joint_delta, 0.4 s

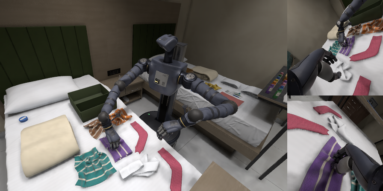R joints 72 4 -85 31 112 -58 -66, 663 6 600, 0 0 -100, 17 99 0, 7, tips 15 37 123, 21 58 127, 3 60 126, -14 63 124, -31 63 112. L joints 70 73 -64 104 105 -55 -26, 531 289 803, 11 -13 -99, -63 76 -17, 38, tips 15 -20 125, 21 -74 125, 4 -74 125, -13 -74 122, -28 -76 109. Torso joints 465. Base. Camera 1055 478 1437, -68 -47 -56, -60 79 7

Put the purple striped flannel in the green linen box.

R503506500511498499507557t500471500i500528499m501527499r502523498l504525497 L500500500500500500500499t500500500i500500500r500500500l500499500 B500500500
